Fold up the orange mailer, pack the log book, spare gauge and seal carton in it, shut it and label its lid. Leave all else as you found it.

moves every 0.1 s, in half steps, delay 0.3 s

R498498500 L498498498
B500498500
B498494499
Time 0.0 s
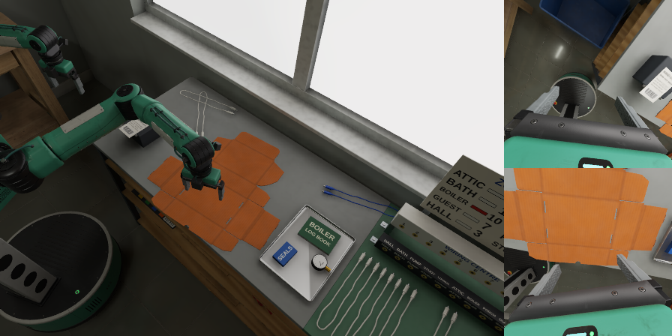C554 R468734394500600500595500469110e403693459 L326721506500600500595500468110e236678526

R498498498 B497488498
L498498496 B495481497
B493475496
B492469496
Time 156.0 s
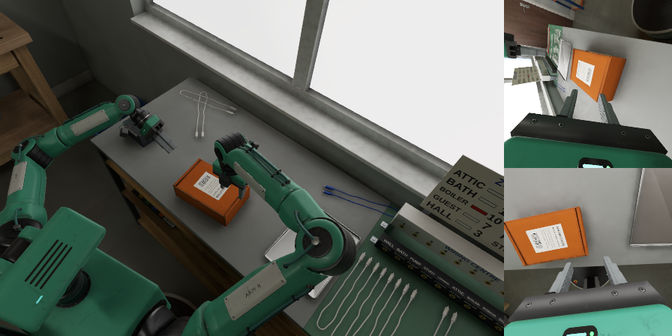C554 R491722389500600500583500444060e540650310 L437730437569556454453583531040e318726425

done
